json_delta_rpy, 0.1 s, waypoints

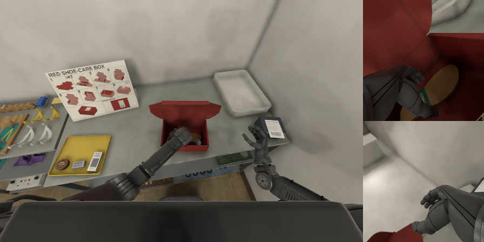R 404 -293 214, 67 71 22, 67 -70 22, 40, tips 12 13 105, 17 66 105, 3 66 105, -11 66 102, -23 67 92. L 482 -30 30, 3 0 -100, -99 16 -3, 64, tips 13 -1 104, 17 -77 105, 3 -77 105, -11 -77 102, -23 -79 90. Base. Head 0 56. Camera 123 -2 713, 56 0 -83, 0 -100 0

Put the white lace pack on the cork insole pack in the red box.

{"right": {"position": {"x": -0.1, "y": 0.1, "z": 0.1}, "rotation": {"roll": -0.6, "pitch": 0.1, "yaw": -0.1}, "thumb": {"thumb_x": 0.1, "thumb_y": -0.3, "thumb_z": 0.0}, "index": {"index_x": 0.0, "index_y": 0.2, "index_z": 0.0}, "middle": {"middle_x": 0.0, "middle_y": -0.1, "middle_z": 0.3}, "ring": {"ring_x": 0.0, "ring_y": 0.7, "ring_z": -0.1}, "little": {"little_x": -0.1, "little_y": 0.5, "little_z": 0.0}}, "left": {"position": {"x": -10.7, "y": 7.9, "z": 72.8}, "rotation": {"roll": -1.6, "pitch": -10.8, "yaw": -2.3}, "thumb": {"thumb_x": 0.1, "thumb_y": 0.5, "thumb_z": 0.1}, "index": {"index_x": 0.0, "index_y": -0.7, "index_z": 0.3}, "middle": {"middle_x": 0.0, "middle_y": -0.2, "middle_z": 0.0}, "ring": {"ring_x": 0.0, "ring_y": -0.2, "ring_z": 0.0}, "little": {"little_x": -0.4, "little_y": 0.6, "little_z": -0.1}}, "base": {"forward": 0.0, "left": -0.7, "turn_left": 0.0}, "head": {"pan": 0.1, "tilt": -0.1}}
